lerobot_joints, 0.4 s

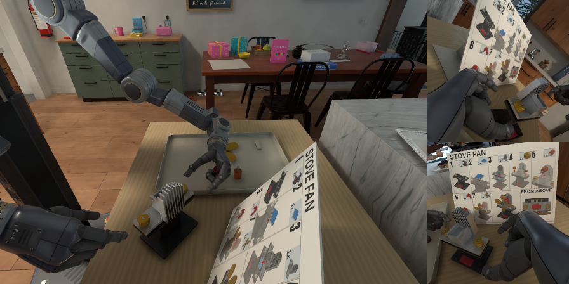R joints 72 25 -81 98 51 -51 26, 513 -117 148, 8 69 -72, 100 -9 2, 44, tips 15 6 124, 15 87 125, 6 43 74, -10 40 66, -21 39 59. L joints 17 44 -5 16 90 -81 -37, 580 110 94, -27 -94 -19, -96 28 -1, 45, tips 15 -5 124, 15 -88 125, 7 -43 74, -10 -40 66, -22 -39 59. Torso joints 662. Base. Camera 801 -249 497, -37 74 -56, 90 45 -1
{"right_j1.pos": 72.3, "right_j2.pos": 24.8, "right_j3.pos": -80.9, "right_j4.pos": 98.3, "right_j5.pos": 50.6, "right_j6.pos": -50.8, "right_j7.pos": 26.1, "right_grip.pos": 46, "right_thumb_x.pos": 15.2, "right_thumb_y.pos": 5.9, "right_thumb_z.pos": 124.4, "right_index_x.pos": 14.9, "right_index_y.pos": 87.4, "right_index_z.pos": 125.4, "right_middle_x.pos": 6.5, "right_middle_y.pos": 43.2, "right_middle_z.pos": 73.7, "right_ring_x.pos": -9.7, "right_ring_y.pos": 40.2, "right_ring_z.pos": 65.8, "right_little_x.pos": -21.4, "right_little_y.pos": 38.8, "right_little_z.pos": 59.2, "left_j1.pos": 17.1, "left_j2.pos": 44.0, "left_j3.pos": -5.4, "left_j4.pos": 15.6, "left_j5.pos": 90.3, "left_j6.pos": -80.7, "left_j7.pos": -36.7, "left_grip.pos": 47, "left_thumb_x.pos": 15.3, "left_thumb_y.pos": -5.5, "left_thumb_z.pos": 124.2, "left_index_x.pos": 15.0, "left_index_y.pos": -88.1, "left_index_z.pos": 125.3, "left_middle_x.pos": 6.5, "left_middle_y.pos": -43.2, "left_middle_z.pos": 73.9, "left_ring_x.pos": -9.9, "left_ring_y.pos": -40.0, "left_ring_z.pos": 65.9, "left_little_x.pos": -21.6, "left_little_y.pos": -39.5, "left_little_z.pos": 59.4, "t1.pos": 662.1, "forward.pos": 0.0, "left.pos": 0.0, "turn_left.pos": 0.0}

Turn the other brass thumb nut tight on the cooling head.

{"right_j1.pos": 72.3, "right_j2.pos": 24.7, "right_j3.pos": -81.0, "right_j4.pos": 98.4, "right_j5.pos": 50.4, "right_j6.pos": -50.9, "right_j7.pos": 26.3, "right_grip.pos": 46, "right_thumb_x.pos": 14.6, "right_thumb_y.pos": 6.3, "right_thumb_z.pos": 124.4, "right_index_x.pos": 15.2, "right_index_y.pos": 87.9, "right_index_z.pos": 125.4, "right_middle_x.pos": 6.5, "right_middle_y.pos": 43.2, "right_middle_z.pos": 73.8, "right_ring_x.pos": -9.8, "right_ring_y.pos": 40.0, "right_ring_z.pos": 65.3, "right_little_x.pos": -21.1, "right_little_y.pos": 38.8, "right_little_z.pos": 59.4, "left_j1.pos": 15.9, "left_j2.pos": 46.4, "left_j3.pos": -4.5, "left_j4.pos": 9.3, "left_j5.pos": 91.3, "left_j6.pos": -80.3, "left_j7.pos": -39.9, "left_grip.pos": 47, "left_thumb_x.pos": 15.3, "left_thumb_y.pos": -5.6, "left_thumb_z.pos": 124.2, "left_index_x.pos": 15.0, "left_index_y.pos": -88.3, "left_index_z.pos": 125.3, "left_middle_x.pos": 6.5, "left_middle_y.pos": -43.2, "left_middle_z.pos": 74.0, "left_ring_x.pos": -9.9, "left_ring_y.pos": -39.9, "left_ring_z.pos": 65.9, "left_little_x.pos": -21.4, "left_little_y.pos": -39.5, "left_little_z.pos": 59.4, "t1.pos": 662.2, "forward.pos": 0.0, "left.pos": 0.0, "turn_left.pos": 0.0}
